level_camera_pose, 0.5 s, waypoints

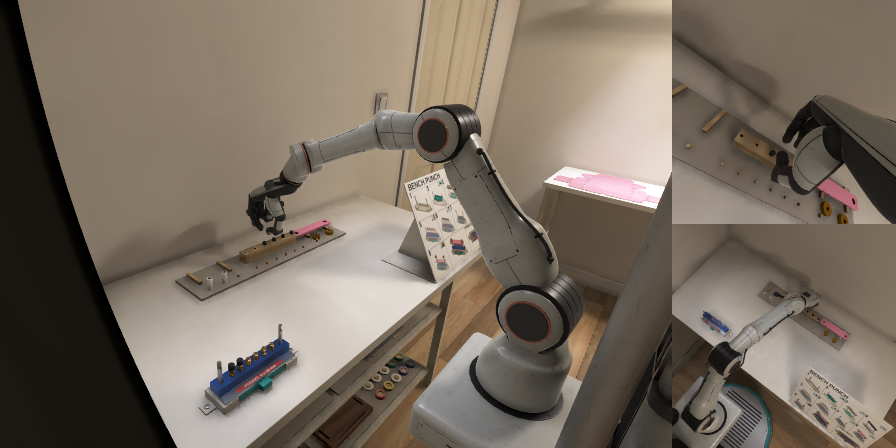R -178 528 1089, 0 100 0, -76 0 64, 7, tips 24 46 155, 25 87 157, 9 62 105, -14 57 93, -30 55 85. Base. Camera 1406, 3 41 91, 100 -7 0
R456632522500600500424500564007t500500500i500500500m500500500r500500500l500500500 B500500500

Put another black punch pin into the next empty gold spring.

R455641522500600500424500564007r500500499l501500500
